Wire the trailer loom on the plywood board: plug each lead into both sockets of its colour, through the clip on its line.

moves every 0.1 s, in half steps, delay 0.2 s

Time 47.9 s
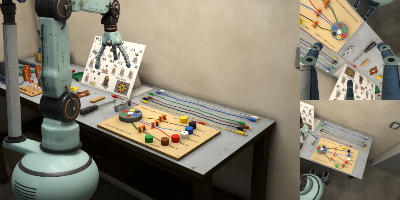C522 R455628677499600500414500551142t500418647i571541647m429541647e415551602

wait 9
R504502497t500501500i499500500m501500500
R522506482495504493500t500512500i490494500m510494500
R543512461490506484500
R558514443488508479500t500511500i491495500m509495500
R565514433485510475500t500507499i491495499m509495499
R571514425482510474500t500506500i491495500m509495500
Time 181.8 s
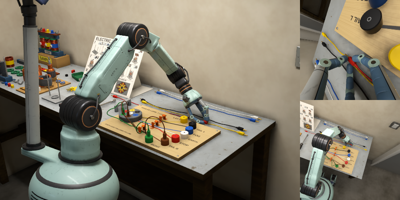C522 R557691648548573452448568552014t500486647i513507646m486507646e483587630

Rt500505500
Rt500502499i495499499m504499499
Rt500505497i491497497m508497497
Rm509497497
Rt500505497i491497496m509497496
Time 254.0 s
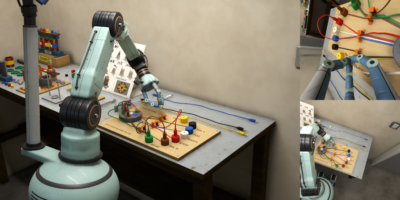C522 R506674654543567439465575557004t500494644i512504646m489504646e459575633

R504522415494480500500
R497522434494480498500
R488522454496480498500
R486518475498484499500
R489512489498490499500
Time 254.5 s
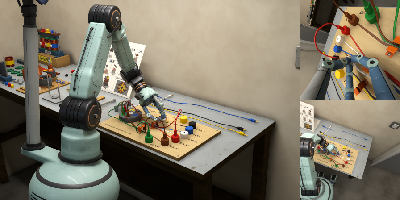C522 R508680632555563445456578545004t500494644i512504646m489504646e457567623

R494506498
hold
R500500500500500500500
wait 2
R500510500496506498500
R500520500493512495500
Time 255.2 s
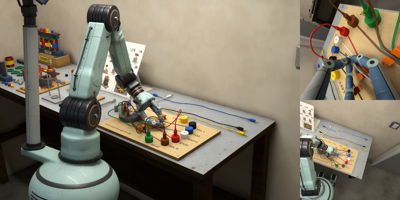C522 R506682629559562448454579541004t500494644i512504646m489504646e456567622

R500524500495510496500
R499522497
R497512497
R499504497
hold
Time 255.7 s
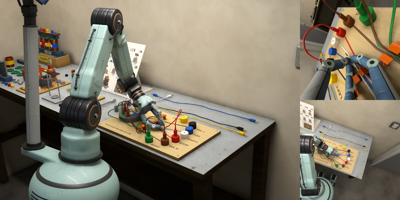C522 R506687629557558443459581541004t500494644i512504646m489504646e459572629

hold
hold
R509500499
R519500497502498501500
R522500494501490503500
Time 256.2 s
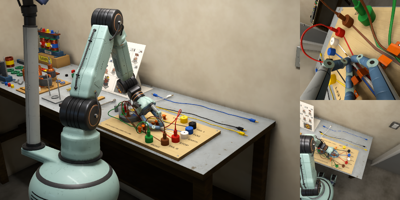C522 R506687629557559443458581541004t500494644i512504646m489504646e459572629

R525498493503482503500
R522494500503482503500
R519488508502484501500
R516478513502488501500
R516468515503492503500
